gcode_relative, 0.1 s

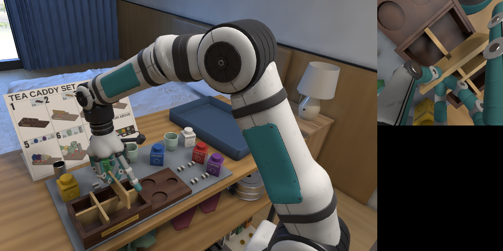R 570 25 120, -21 1 -98, 29 95 -5, 4, tips 0 -9 143, 98 -32 141, 6 9 144, -6 9 144, -89 -29 145. Camera 89 378 651, 48 -72 -51, -80 -59 8

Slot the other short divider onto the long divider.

G91 G1 X-0.2 Y-0.2 Z-2.0 A0.0 B0.0 C0.0 S9.3
